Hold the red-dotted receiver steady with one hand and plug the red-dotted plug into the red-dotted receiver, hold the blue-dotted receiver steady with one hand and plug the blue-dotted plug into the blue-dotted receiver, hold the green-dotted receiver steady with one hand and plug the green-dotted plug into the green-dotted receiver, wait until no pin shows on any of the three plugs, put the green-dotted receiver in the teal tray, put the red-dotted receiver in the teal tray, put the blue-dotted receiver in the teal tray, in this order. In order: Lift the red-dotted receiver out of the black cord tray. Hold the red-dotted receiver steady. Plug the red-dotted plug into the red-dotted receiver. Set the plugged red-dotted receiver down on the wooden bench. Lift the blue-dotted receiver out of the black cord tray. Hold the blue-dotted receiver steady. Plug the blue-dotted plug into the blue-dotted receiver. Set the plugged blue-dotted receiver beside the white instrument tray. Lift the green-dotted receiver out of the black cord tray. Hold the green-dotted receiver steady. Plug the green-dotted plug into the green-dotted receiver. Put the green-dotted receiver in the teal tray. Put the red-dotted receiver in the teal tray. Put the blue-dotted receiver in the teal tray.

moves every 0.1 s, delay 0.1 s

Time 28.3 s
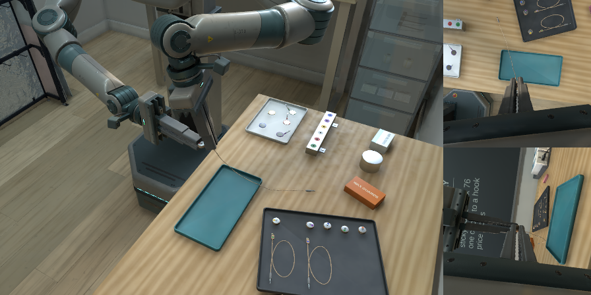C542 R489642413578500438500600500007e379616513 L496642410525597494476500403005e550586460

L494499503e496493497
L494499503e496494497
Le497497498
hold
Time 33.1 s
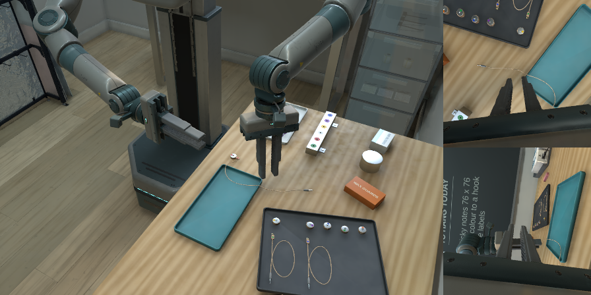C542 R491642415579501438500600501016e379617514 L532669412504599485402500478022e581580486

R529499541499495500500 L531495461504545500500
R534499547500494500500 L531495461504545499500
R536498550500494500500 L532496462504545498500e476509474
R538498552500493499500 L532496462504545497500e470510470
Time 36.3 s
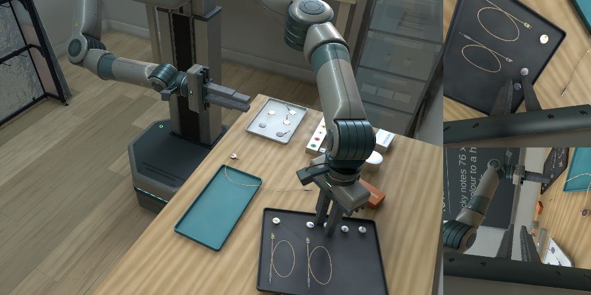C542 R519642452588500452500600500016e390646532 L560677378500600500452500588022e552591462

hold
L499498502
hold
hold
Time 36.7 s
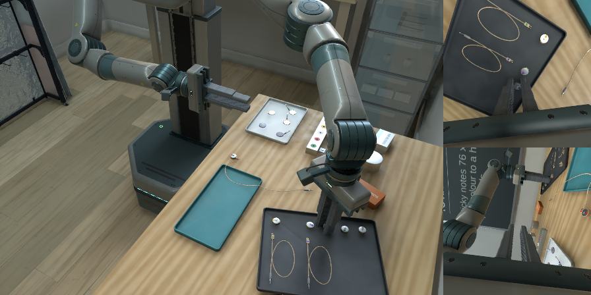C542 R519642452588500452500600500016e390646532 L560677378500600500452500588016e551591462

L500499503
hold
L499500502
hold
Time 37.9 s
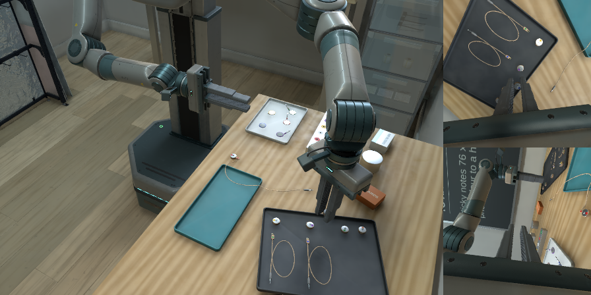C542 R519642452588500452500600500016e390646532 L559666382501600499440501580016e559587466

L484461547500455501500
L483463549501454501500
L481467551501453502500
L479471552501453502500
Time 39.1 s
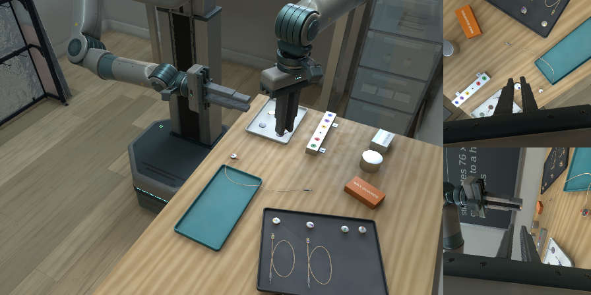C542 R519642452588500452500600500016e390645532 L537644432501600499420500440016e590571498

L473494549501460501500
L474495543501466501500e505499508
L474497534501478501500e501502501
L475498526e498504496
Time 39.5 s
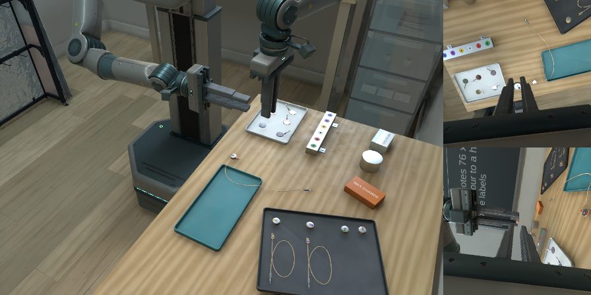C542 R519642452588500452500600500016e390646532 L529643445500600500449500414016e592569502

L477498519
L480499514500498500500
L486498509
R499498501500500500484
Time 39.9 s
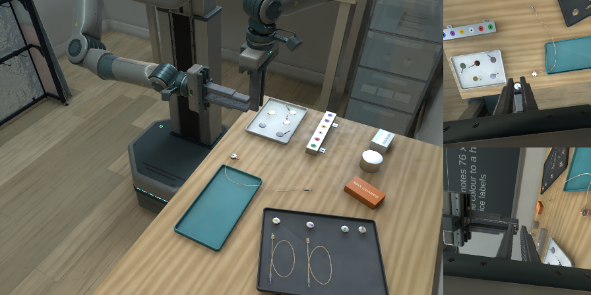C542 R519642452588500452500600500016e390646532 L523643450500600500452500412016e591570500

hold
L499499502
hold
R500499502
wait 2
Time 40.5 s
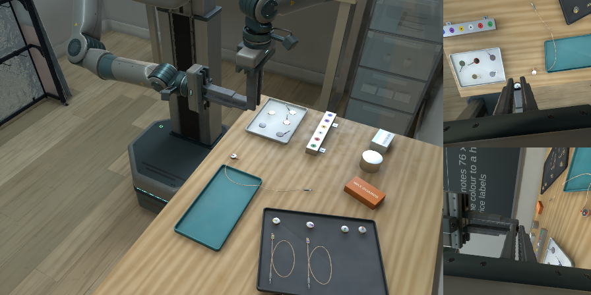C542 R519642452588500452500600500006e390646532 L522643450500600500452500412016e591570500

R500499501
hold
L499499501
hold
L499499501
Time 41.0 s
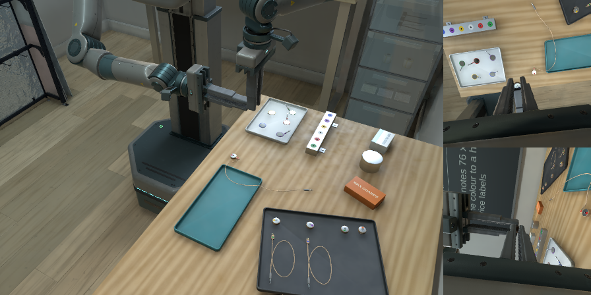C542 R519642452588500452500600500006e390646532 L522643450500600500452500412016e591570500

hold
hold
L499499501500500500514
L499499501500500500508
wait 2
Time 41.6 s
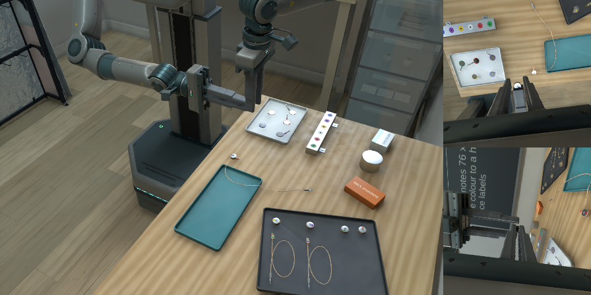C542 R519642452588500452500600500006e390646532 L522643450500600500452500412023e591570500

L505498498500500500496
L513497491
L520498479500504500500
L522500464499511499500
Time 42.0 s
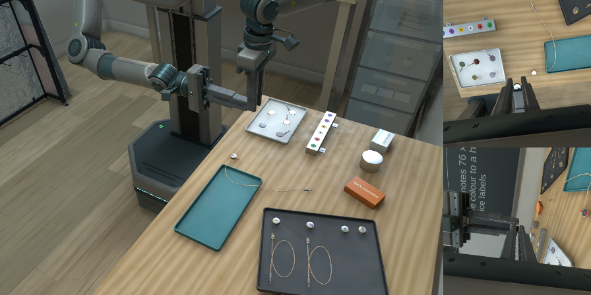C542 R519642452588500452500600500006e390646532 L523643449500600500452500412020e591570500

L521501450499518499500
L520503440498522498500
L519503436498524498500
L519504434498525498500
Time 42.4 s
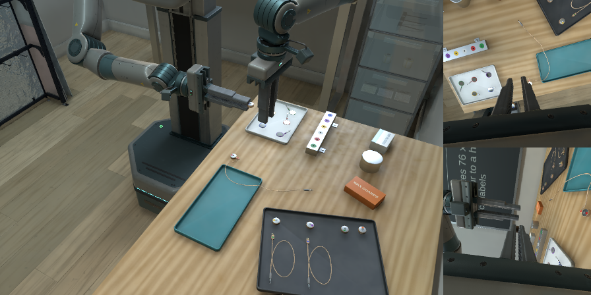C542 R519642452588500452500600500006e390646532 L530643435500600500440500420020e589572497

L519503434498525498500e477510466
L519503433497525498500
L519503432497525498500
L518503432496525498500
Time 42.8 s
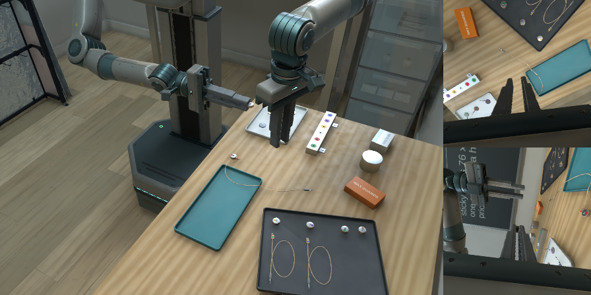C542 R519642452588500452500600500006e390646532 L536645414501600498420500440020e582575487

L518504433496525498500
L518504433496526498500
L518509435496526498500
L517518438496526498500
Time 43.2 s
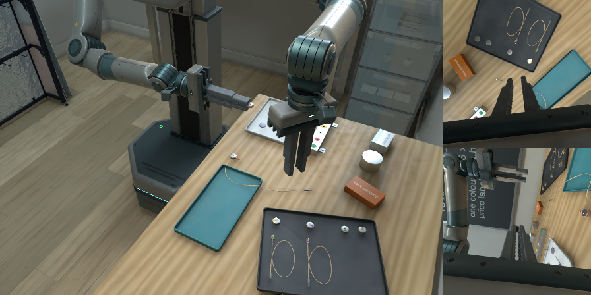C542 R519642452588500452500600500006e390646532 L543647390501600495406499467020e568579472

L514531447496525498500
L510543460497524499500
L507548471497522499500
L505547480497519499500
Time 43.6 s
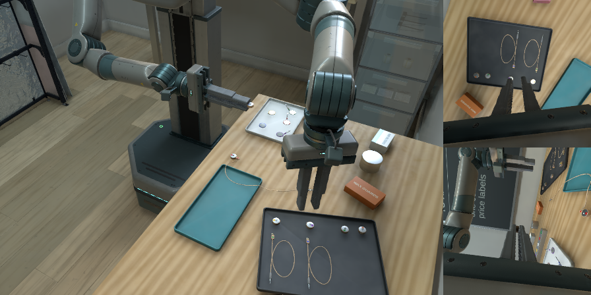C542 R519642451588500452500600500006e390646532 L547657373499600493400499494020e554585463

L504540486497516499500
L503532490497513499500
L501522493497509499500
L500512497
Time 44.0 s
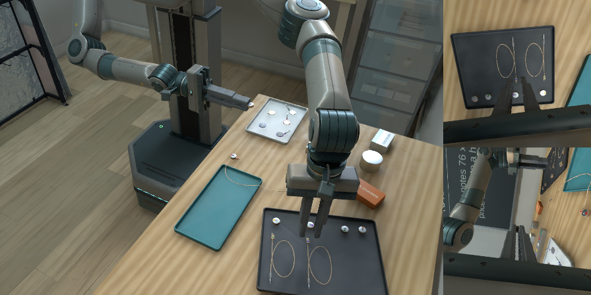C542 R519642452588500452500600500006e390646532 L548669368498600491401499510020e547589459

hold
hold
hold
L500498502500500500500
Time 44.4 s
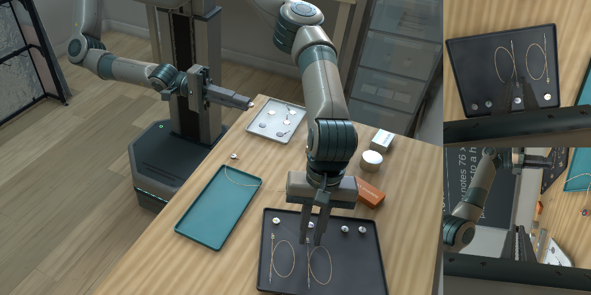C542 R519642452588500452500600500006e390645532 L549672367499599490401500514020e545591459

hold
hold
hold
hold
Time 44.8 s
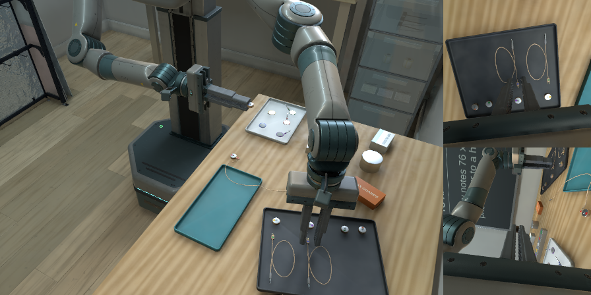C542 R519642452588500452500600500006e390645532 L549672367498599490401500514020e545591458

L499498503
L499499503500500500493
L499503503
L499508503
L499510503
L499509503
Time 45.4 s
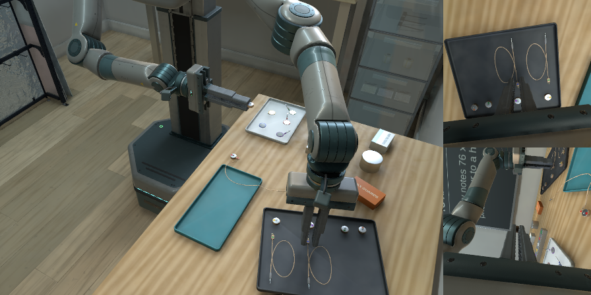C542 R519642452588500452500600500006e390645532 L549674367498599490401500514013e544592458

hold
L500502503
hold
hold
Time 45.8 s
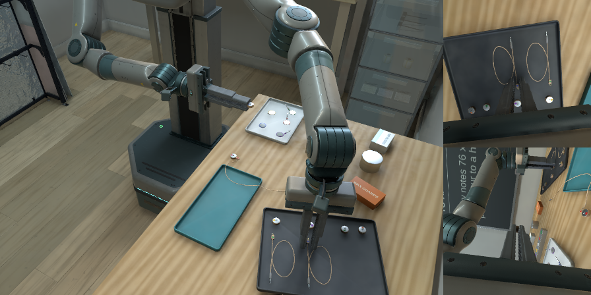C542 R519642452588500452500600500006e390645532 L549676367498599490401500514013e543593458

L499498503
L499498503499500500487
hold
hold
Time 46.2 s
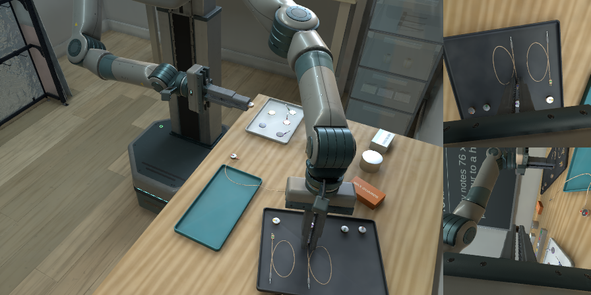C542 R519642452588500452500600500006e390645532 L549677367498599490401500514005e544593458

hold
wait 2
L499499503
hold
hold
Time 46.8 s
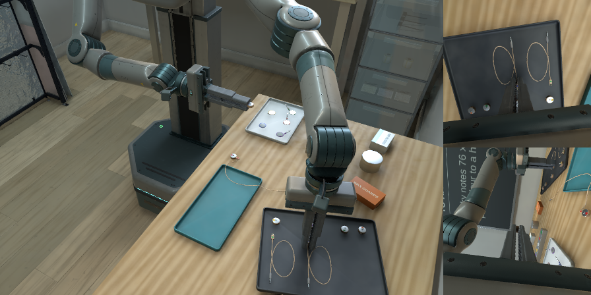C542 R519642452588500452500600500006e390645532 L549677367498599489401500514005e544593459

hold
hold
hold
L499499503
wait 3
L499487503500499500500e502492501
L499473503499497500500
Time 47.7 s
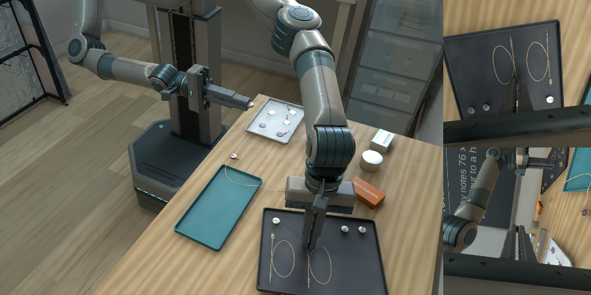C542 R519642452588500452500600500006e390645532 L549677367498599489401500514005e544594459

L499452502497496500500
L500436502496494500500
L500424502496494500500
L500418501496493500500
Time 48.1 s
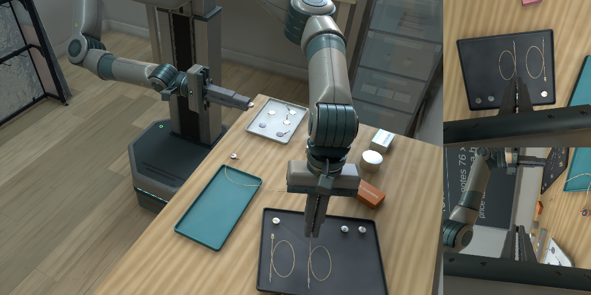C542 R519642452588500452500600500006e390646532 L549663367499599486400501510005e552587461

L499416501496493499500
L500415501496493499500e507468502
L500414501495492499500e505468501
L500414501495492499500e500468500
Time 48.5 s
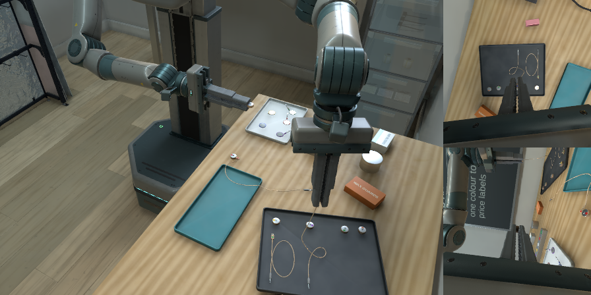C542 R519642452588500452500600500006e390645532 L549633367502598481400502501005e558575465

L500417501495493499500e496469497
L501420501496493498500
L500424501496494498500
L501429502496493498500
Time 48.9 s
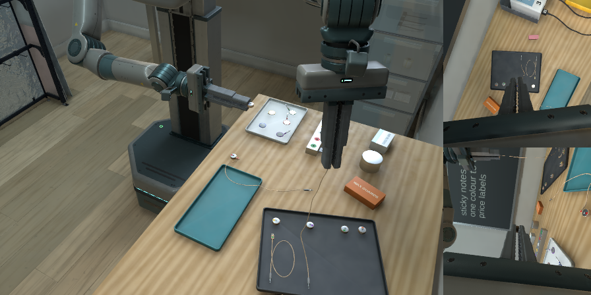C542 R519642452588500452500600500006e390645532 L549611367504597477400503494005e558567465

L504438509497493499500
L509448518497492500500
L516463532496488501500
L523477545496484502500
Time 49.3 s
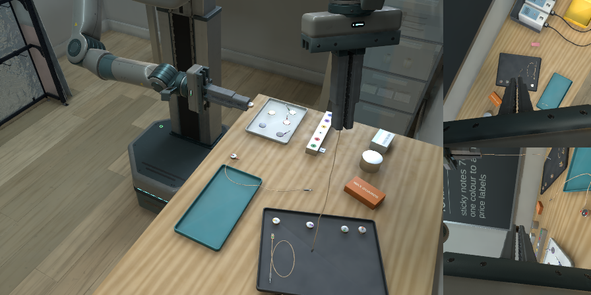C542 R519642452588500452500600500006e390645532 L551591369507596474401503486005e557560464

L527489556495480503500
L530495562495477504500
L531498565495476504500
L532498566494475504500
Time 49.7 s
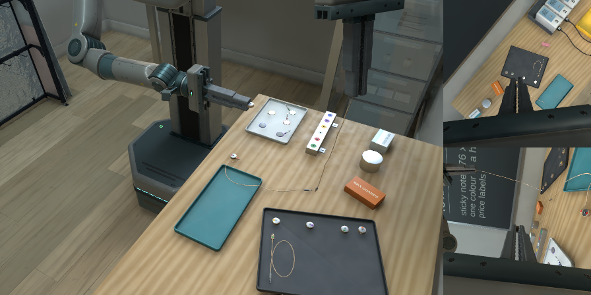C542 R519642452588500452500600500006e390645532 L559588386511594469407499464005e572563476

L532499566494475504500
L531499566494476504500
L527503564494477503500
L521508560495478502500e529511548
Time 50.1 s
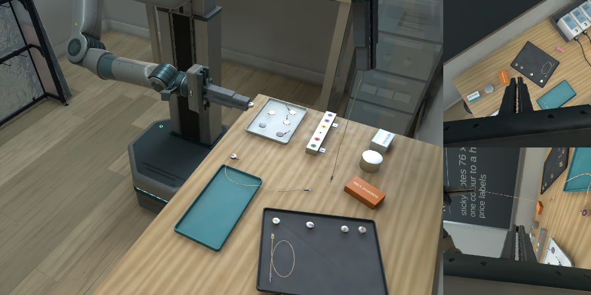C542 R519642452588500452500600500006e390645532 L571587408517592465421491439005e590568498

L509516555498479502500e522510539
L497524550502480503500e515509529
L483535544505480504500e509505518
L473544540507479505500e504503508
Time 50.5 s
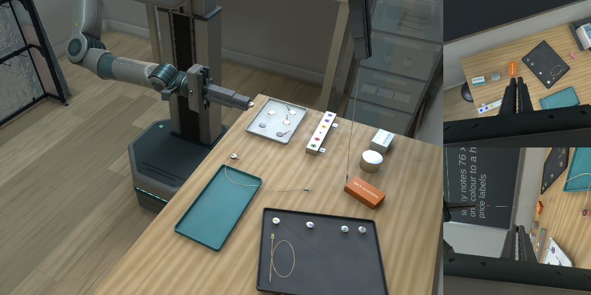C542 R519642452588500452500600500006e390645532 L573593422522592467435489424005e595570508

L465549537508477506500
L461551535508477506500
L459552534507476507500
L458552534507476508500
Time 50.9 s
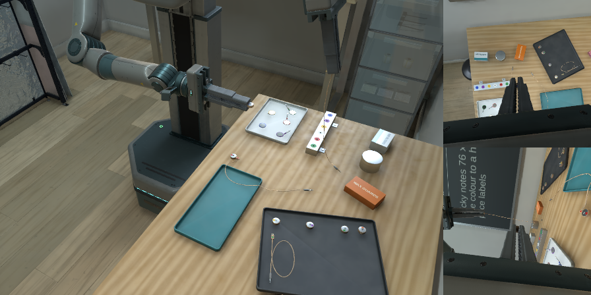C542 R519642452588500452500600500006e390645532 L562608434524595480457492410005e596571510

L458552533506476508500
L458551533505477509500
L459550532505477509500
L460548531504478509500
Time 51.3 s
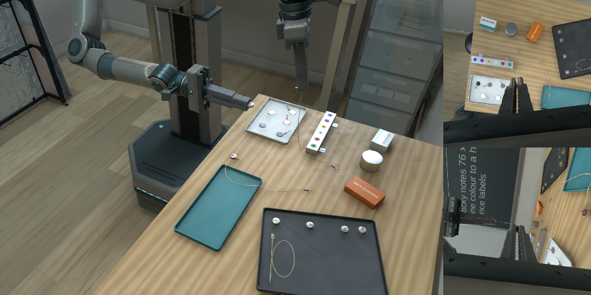C542 R519642452588500452500600500006e390645532 L549625444520598492482496402005e595571509

L461543528504480508500
L462537523503484507500
L464526515502489505500
L467516508
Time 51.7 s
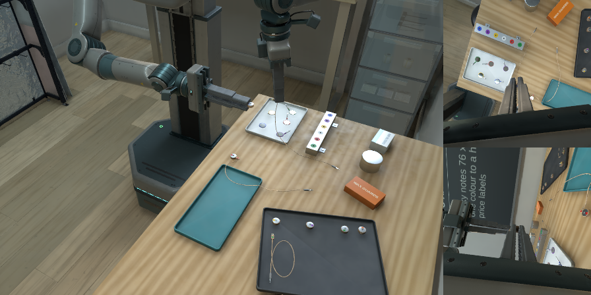C542 R519642452588500452500600500006e390645532 L537639452513599499503499400005e594571506

L472507503
L478503502
L486500501
hold
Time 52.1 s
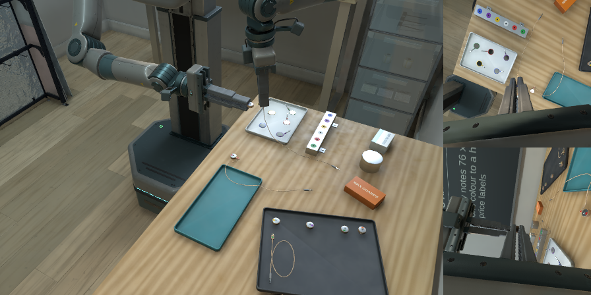C542 R519642452588500452500600500006e390645532 L529642453511599501507500400005e591572501

hold
hold
hold
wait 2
L500499500
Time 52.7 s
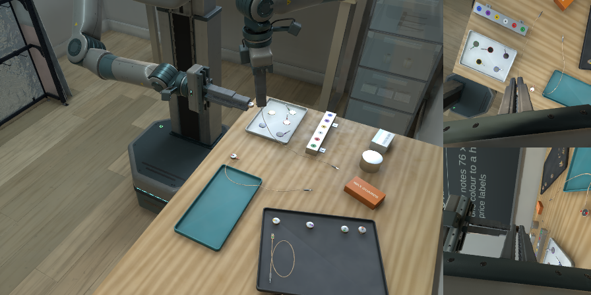C542 R519642452588500452500600500006e390645532 L528642452511599500507500400005e591572499

hold
hold
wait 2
L500498500
hold
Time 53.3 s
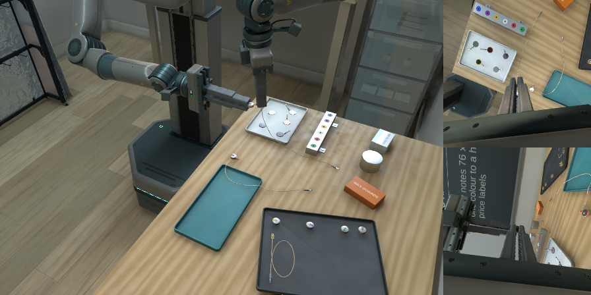C542 R519642452588500452500600500006e390645532 L528642452511599500507500400005e591572499

hold
hold
L498498501
L497498501
L496498501
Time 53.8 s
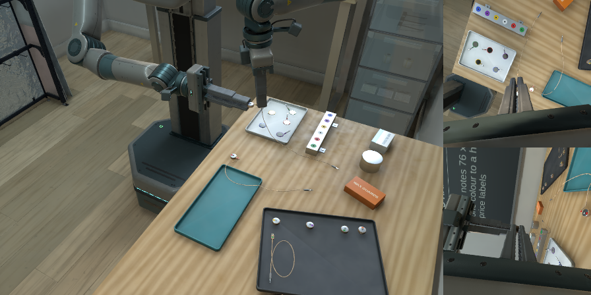C542 R519642452588500452500600500006e390645532 L528642452511599500507500400005e591572499

L495499501
L495499501
L495498501
L496498501
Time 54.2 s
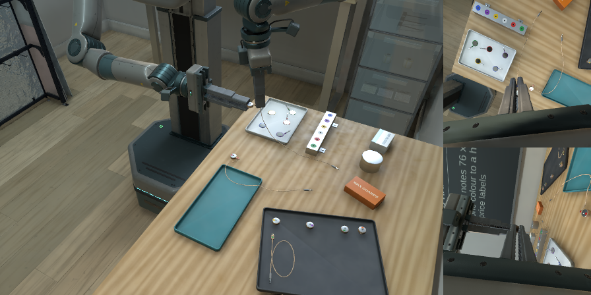C542 R519642452588500452500600500006e390645532 L527642452511599500507500400005e590572498

hold
hold
hold
L496498501
L495498501
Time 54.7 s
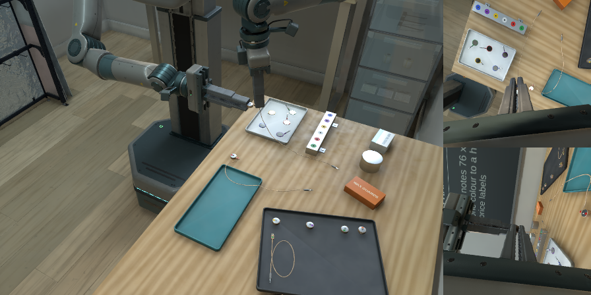C542 R519642451588500452500600500006e390646532 L526642452511599500507500400005e590572497

L494498501
L495498501
L494498502
L494498502
